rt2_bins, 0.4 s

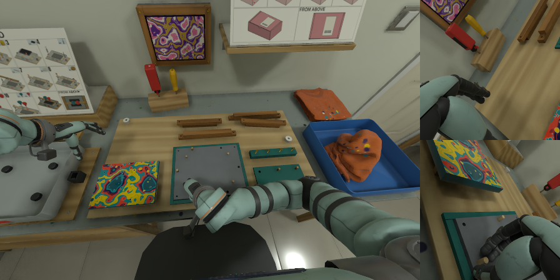R 282 34 40, 4 1 -100, 86 50 4, 15, tips 13 26 104, 18 54 105, 4 54 106. L 425 340 167, 0 0 -100, -94 35 0, 81, tips 13 10 103, 18 -89 104, 3 -90 105. Base. Camera 127 -5 573, 58 -6 -82, -8 -100 1

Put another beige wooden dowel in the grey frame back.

0 145 105 142 128 128 128 201 128 128 128 128 128 128 128 128 128 128 128 128 128 128 128 0 128 128 128 128 128 128 128 128 128 128 128 128
